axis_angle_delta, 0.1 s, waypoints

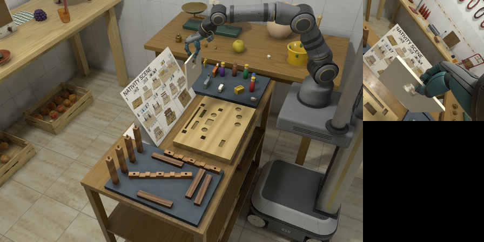R 576 192 338, 0 0 -100, 99 11 0, 5, tips 13 29 104, 18 47 106, 3 47 106. Base. Camera 35 1281 1052, 37 -65 -67, -89 -45 -5

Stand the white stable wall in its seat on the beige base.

position: -1.5 3.4 -2.5; rotation: 0.12 0.33 -0.94 0.7; gripper: 0.0; thumb: 0.0 0.3 0.0; index: 0.0 -0.3 0.0; middle: 0.0 -0.1 -0.1
base: 0.0 0.0 0.0
